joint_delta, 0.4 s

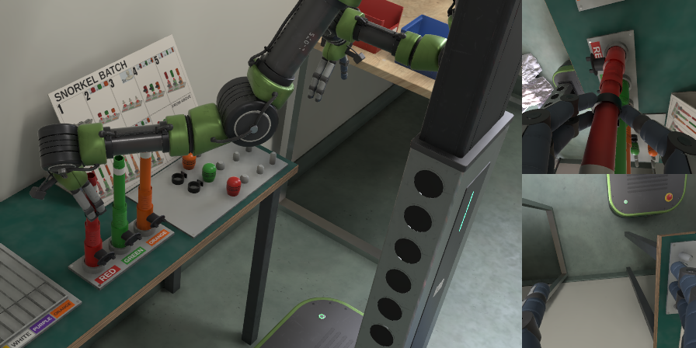R joints -7 -19 112 -40 -97 -87, 334 -259 947, 0 0 -100, 0 100 0, 126, tips 0 -75 146, 12 74 147, -12 74 147. L joints 50 19 67 40 -87 120, 433 513 938, -17 -31 -93, 96 -28 -8, 23, tips 0 20 145, 12 -21 146, -12 -20 146. Torso joints 815. Base. Camera -468 1309 1984, 42 -67 -62, -80 -60 10

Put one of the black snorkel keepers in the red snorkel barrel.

Ri500500500m500500500 L500509443503537469486t500493498i500505499m500507498 B500500500
